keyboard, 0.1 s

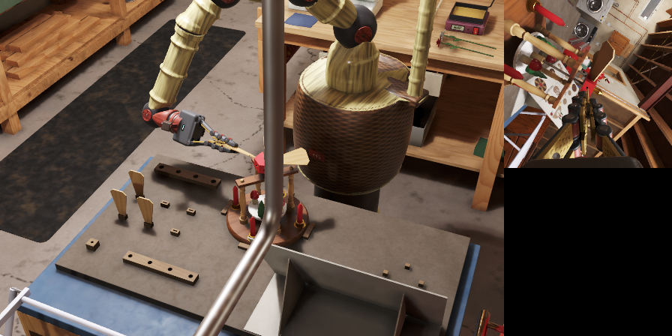R -84 1017 1384, 79 0 -61, 33 -84 44, 2. Base. Camera 1245, -2 62 79, 100 3 0

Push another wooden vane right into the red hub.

> d2 s1 x2
